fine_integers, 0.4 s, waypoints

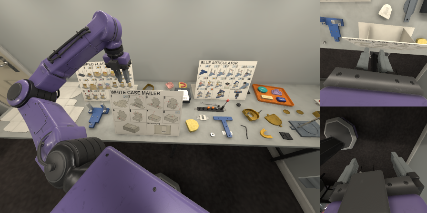R 400 -402 253, 0 1 -100, 70 -71 -1, 94. L 402 398 346, 0 0 -100, 37 -93 0, 27. Base. Head 29 52. Camera 117 35 674, 54 30 -79, 49 -87 0
40045,-40216,25285,-28979,-11950,-31,9400,40159,39838,34623,-30848,-5862,-37,2700,0,0,0,5120,9054

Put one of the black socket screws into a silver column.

39973,-40030,25384,-28999,-11962,-27,9400,40020,39983,34547,-30859,-5867,-56,2700,609,-30,-617,5113,9054
